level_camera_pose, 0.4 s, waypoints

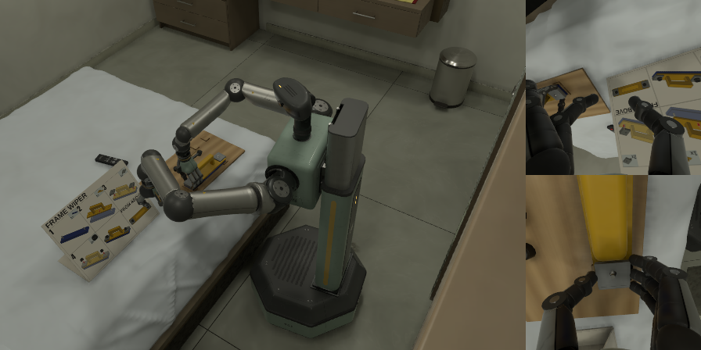R -390 1597 1525, 3 100 -1, 81 -3 -59, 45, tips 0 -32 145, 23 31 147, 0 31 146, -23 31 146. L -493 1451 1278, -13 96 24, -87 0 -50, 44, tips 0 32 145, 23 -102 129, 0 -30 146, -23 -102 129. Base. Camera 1648, -2 72 70, 100 3 0
R402899631503600499581497441045t500500500i500500500m500500500r500500500 L377863570487596524413500450044t500500500i500500500m500500500r500500500 B500500500

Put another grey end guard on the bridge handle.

R402899631503600499581497441076t500477505i500539499m500522504r500539499 Lm500499500
